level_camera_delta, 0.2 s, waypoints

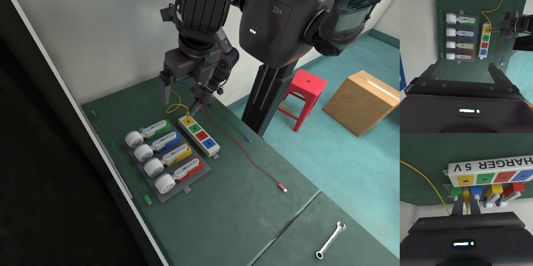R 3 642 614, -53 74 -41, 61 0 -79, 15. L -12 332 394, -14 97 18, 79 0 61, 110. Base. Camera 734, 6 79 61, 100 -7 0

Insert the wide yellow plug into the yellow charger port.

R502515499500500500485 L500500500500500500500 B500500500
